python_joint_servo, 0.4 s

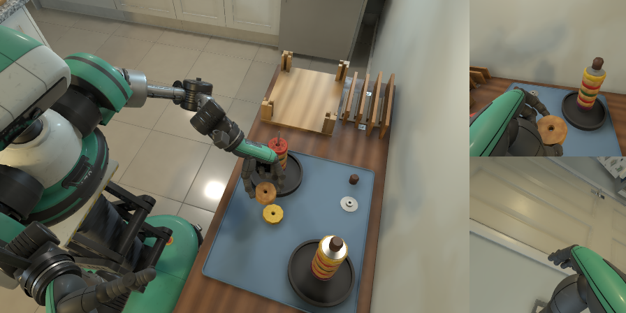R joints 51 -2 -1 139 -20 -87 100, 505 -250 460, 93 32 17, 34 -93 -11, 96, tips 15 -12 123, 21 106 124, 4 106 125, -13 107 122, -28 104 102. L joints 54 39 -34 123 34 -91 89, 547 115 175, 28 -49 -82, -87 -49 0, 31, tips 15 -15 124, 15 -77 125, 6 -45 64, -10 -41 58, -22 -41 52. Torso joints 230. Base. Camera 641 -253 855, -24 53 -82, 94 34 -6
right.servo_j([0.896, -0.034, -0.024, 2.423, -0.352, -1.527, 1.743])
right.gripper.move(0.096)
right.move_thumb(0.015, -0.012, 0.123)
right.move_index(0.021, 0.106, 0.124)
right.move_middle(0.004, 0.106, 0.125)
right.move_ring(-0.013, 0.107, 0.122)
right.move_little(-0.028, 0.104, 0.102)
left.servo_j([0.950, 0.684, -0.591, 2.143, 0.596, -1.596, 1.560])
left.gripper.move(0.031)
left.move_thumb(0.015, -0.015, 0.124)
left.move_index(0.015, -0.077, 0.125)
left.move_middle(0.006, -0.045, 0.064)
left.move_ring(-0.010, -0.041, 0.058)
left.move_little(-0.022, -0.041, 0.052)
torso.move(0.230)
base.move(0.000, 0.000, 0.000)

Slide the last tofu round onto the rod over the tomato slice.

right.servo_j([0.902, -0.034, -0.026, 2.422, -0.354, -1.531, 1.742])
left.servo_j([0.967, 0.860, -0.357, 2.126, 0.860, -1.613, 1.411])
left.gripper.move(0.015)
left.move_thumb(0.016, -0.022, 0.123)
left.move_index(0.016, -0.070, 0.124)
left.move_ring(-0.011, -0.043, 0.058)
left.move_little(-0.021, -0.040, 0.052)
torso.move(0.229)
